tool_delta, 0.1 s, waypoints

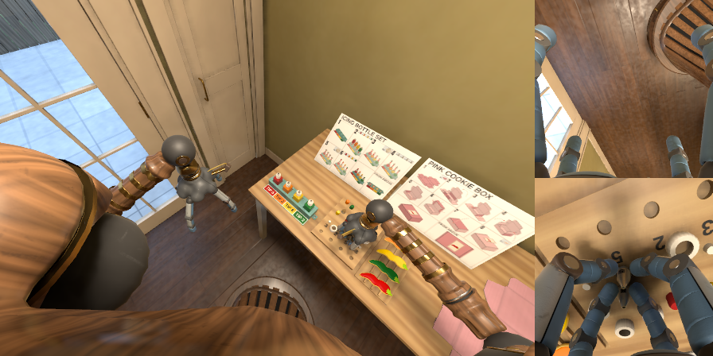R 381 899 279, 1 100 0, 36 0 93, 28, tips 0 -24 178, 24 0 179, 0 24 179, -24 0 179. L -230 667 343, 0 100 -1, 96 0 -29, 195, tips 0 110 179, 110 0 179, 0 -110 179, -110 0 179. Base. Camera 936, 0 83 56, 100 0 0

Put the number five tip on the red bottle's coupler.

R500500504500501499501t500499500i501500500m500500500r500500500 L500499500500500500500 B500500500
